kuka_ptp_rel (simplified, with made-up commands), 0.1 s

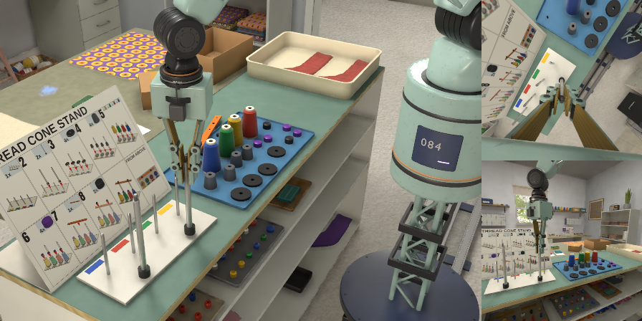R joints 34 45 97 0 38 -56, 706 -450 192, 0 0 -100, -38 92 0, 12. Torso joints 277. Base. Camera 1592 202 931, -73 -42 -54, -50 87 1

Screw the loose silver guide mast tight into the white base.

PTP_REL {A1 0.01, A2 0.00, A3 0.01, A4 0.04, A5 0.00, A6 9.03}
GRIP(0.0)
